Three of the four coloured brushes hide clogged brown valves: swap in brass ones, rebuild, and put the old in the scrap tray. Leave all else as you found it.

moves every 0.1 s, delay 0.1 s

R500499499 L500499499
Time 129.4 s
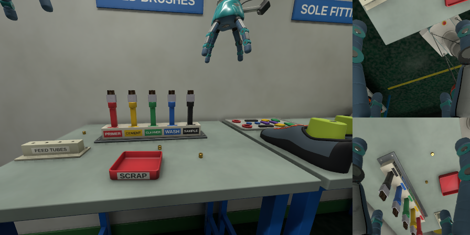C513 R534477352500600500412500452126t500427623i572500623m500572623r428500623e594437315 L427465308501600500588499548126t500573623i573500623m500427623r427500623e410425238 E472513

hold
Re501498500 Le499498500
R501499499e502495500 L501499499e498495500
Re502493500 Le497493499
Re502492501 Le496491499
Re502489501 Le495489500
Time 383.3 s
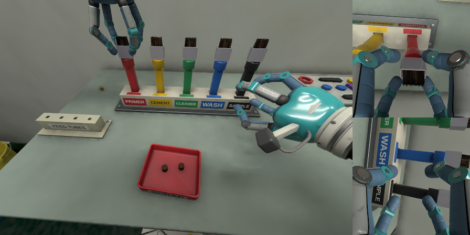C546 R537539305461526588557431546049t500469623i531500623m500531623r469500623e619525220 L470527330500600500431500428041t500527623i527500623m500473623r473500623e402460309 E512546

L500515500
L500508499
hold
L500499499
hold
Lt500496500i497500500m500505500r503500500
Li496500500r504500500
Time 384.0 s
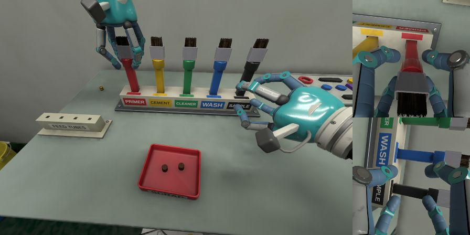C546 R537539305461526588557431545049t500469623i531500623m500531623r469500623e619525220 L470533330500600500433500426041t500527623i527500623m500473623r473500623e402464310 E512546

L500498500t500496500i496500500m500506500r504500500
Lt500496500i496500500m500506500r504500500
Lt500496500i496500500m500506500r504500500
Lt500496500i496500500m500506499r504500500
Lt500496500i496500500m500506499r504500500
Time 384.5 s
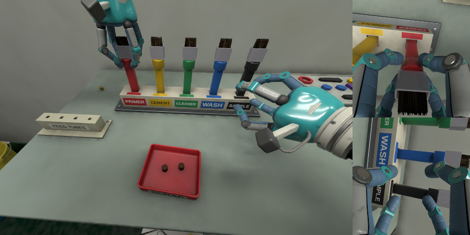C546 R536539305461526588557431546049t500469623i531500623m500531623r469500623e619525220 L470533330500600500433500426026t500520623i522500623m500481624r479500623e402464310 E512546

Lt500501500i496500500m500501499r505500500
Lt500501500i495500500r499500500
Lt500492497i491500496m500511495r509500496
Lt500479489i474500484m500528483r526500484
Lt500471482i464500472m500538471r538500472
hold
Lt500472481r536500472
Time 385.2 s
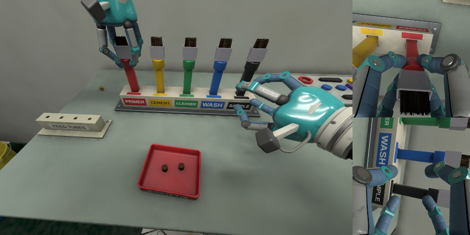C546 R537539305461526588557431546049t500469623i531500623m500531623r469500623e619525220 L470533330500600500433500426020t500519623i517500622m500485622r482500622e402464310 E512546

Lt500471480i465500472m500535471
Lr536500471
Lt500470479i464500470m500536469r537500470
Lm500537469
L500498499500496500500t500469478i463500469m500537468r538500469
L500498499500477500500m500538467r539500468
L500498499501456500500
L500499499501446500500
L500499499500444500500e499498500
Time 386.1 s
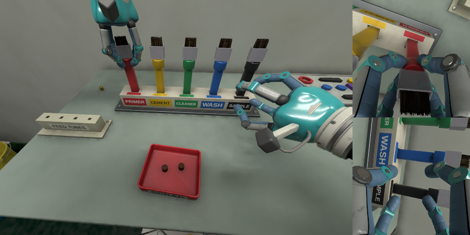C546 R537539305461526588557431546049t500469623i531500623m500531623r469500623e619525220 L470533330500600500460500408020t500519623i517500622m500485622r482500622e402465310 E512546

L499499499500444500500
L499498500501444500500
L500498500501443500500
L500498499501444500500
L500498499501444500500
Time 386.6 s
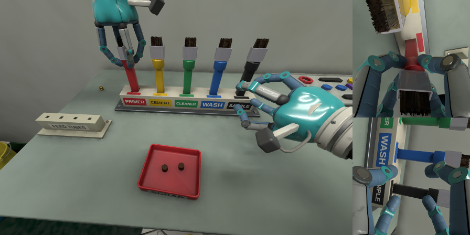C546 R536539305461526588557431546049t500469623i531500623m500531623r469500623e619525220 L470533330500600500560500420020t500519623i517500622m500485622r482500622e402465310 E512546

L500498499501444500500
L500498499501444500500e499497500
L500498499501444500500
L499498500501444500500
L499499500501444500500
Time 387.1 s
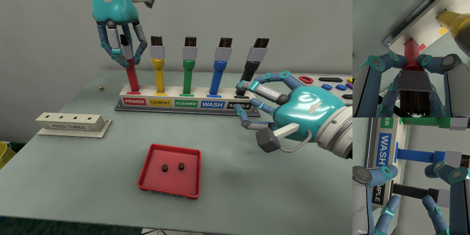C546 R537539305461526588557431545049t500469623i531500623m500531623r469500623e619525220 L470533330500600500599500511020t500519623i517500622m500485622r482500622e402464310 E512546

L499499499501444500500t500469477i463501469r538501468
L500499499500444500500
L500498499500444500500
L500498499501444500500i463501469r538501468
L500498499501445500500i463501469r538501468e500499500
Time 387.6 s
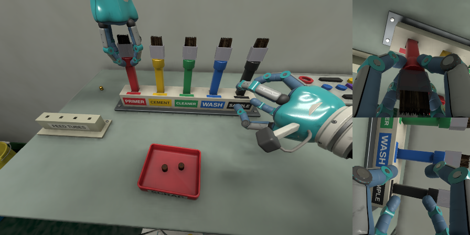C546 R537539305461526588557431545049t500469623i531500623m500531623r469500623e619525220 L470533330500600500540500592020t500519623i517500622m500485622r482500622e402465310 E512546

L500498499501445500500i463501470r538501468
L500498499501444500500i463501470r538501468
L500498499500444500500i463501470r538501468
L500498500500444500500i463501470r538501468e499498500
L500499499500448500500i463502470r538502468
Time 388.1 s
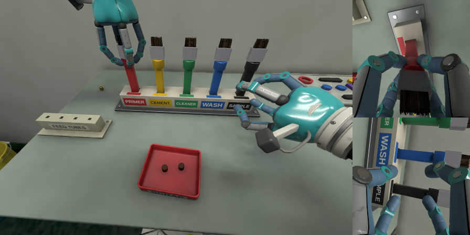C546 R537539305461526588557431546049t500469623i531500623m500531623r469500623e619525220 L470533330500600500442500581020t500519623i517500622m500485622r482500622e402466309 E512546

L500499499500467500500i463502470r538502468
L500498499500488500500i463502470r538502469
Li463502470r538502469
L500498499500500500500t500469476i463502470r538502468
Lt500475484i470502479m501531477r531502478
Lt500491496i488501495m500512494r512501495
Lt500501500i501500500m500499500r499500500
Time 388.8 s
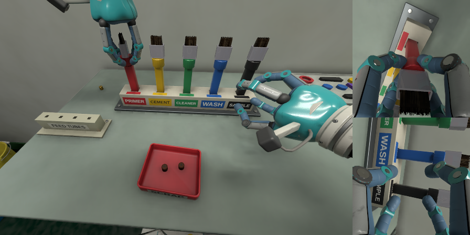C546 R537539305461526588557431545049t500469623i531500623m500531623r469500623e620524220 L470532330500600500410500543022t500520623i517500623m500484622r482500623e402465310 E512546

Lt500502500i502500500m500498500r498500500
Lt500503500i503500500m500497500r497500500
Lt500503500i503500500m500497500r497500500
hold
Lt500501500i502500500m500495500r498500500
Li503500500r498500500
Lt500501500m500496500
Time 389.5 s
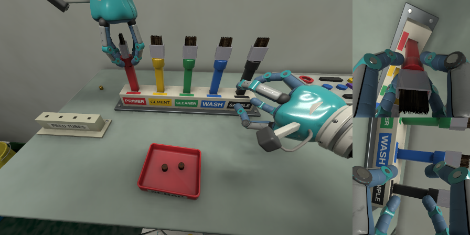C546 R537539305461526588557431546049t500469623i531500623m500531623r469500623e620524220 L470532330500600500410500543031t500524623i522500623m500480623r477500623e402465310 E512546

L500499499500504500500
L500499499500523500500r499500500
L500499499500544500500
L500499500500553500500
L499499500500555500500
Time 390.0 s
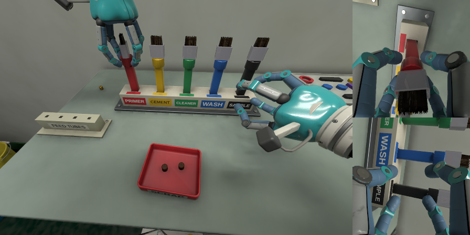C546 R536539305461526588557431546049t500469623i531500623m500531623r469500623e620524220 L470532330500600500429500570035t500525623i524500623m500476623r476500623e402465310 E512546

L499498499499555500500
L500498499499556500500
L500499499500556500500e500496500
L500499499500555500500
L500498499500556500500
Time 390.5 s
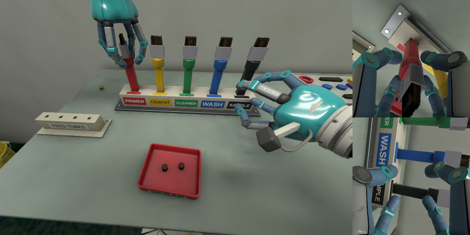C546 R537539305461526588557431546049t500469623i531500623m500531623r469500623e620525220 L470533330500600500524500597035t500525623i524500623m500476623r476500623e402465310 E512546

L500499499500556500500
L500499500500556500500
L499499500499556501500
L499498499499556501500
L500498499500557500500
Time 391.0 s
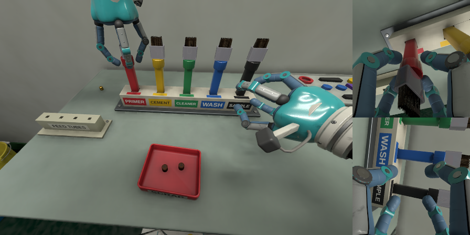C546 R537539305461526588557431546049t500469623i531500623m500531623r469500623e619525220 L470533330500600500596500528035t500525623i524500623m500476623r476500623e402465310 E512546

L500499499500556500500
L500499499499555500500e502497501
L500499499499556500500
L500498500500556500500
L499499500500556500500
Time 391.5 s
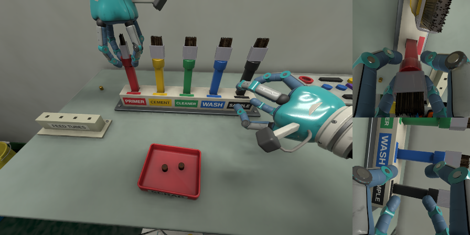C546 R536539305461526588557431545049t500469623i531500623m500531623r469500623e619525220 L470532330500600500572500431035t500525623i524500623m500476623r476500623e402464310 E512546

L499499499499556500500
L500499499499555500500
L500499499500552500500
L500499499500533500500
hold
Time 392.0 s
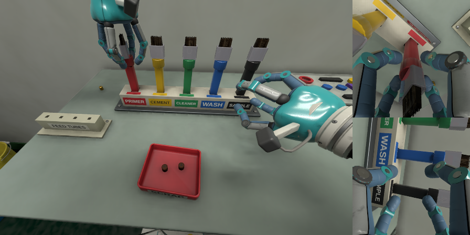C546 R537539305461526588557431545049t500469623i531500623m500531623r469500623e620525220 L470533330501600500478500402035t500525623i524500623m500476623r476500623e402464309 E512546

hold
hold
L500498500t500495500i496500500m500504500r504500500
L500498500500499500500
L500498500500497500500t500495500i496500500r504500500
L500499499500492500500t500495500i496500500m500504500r505500500
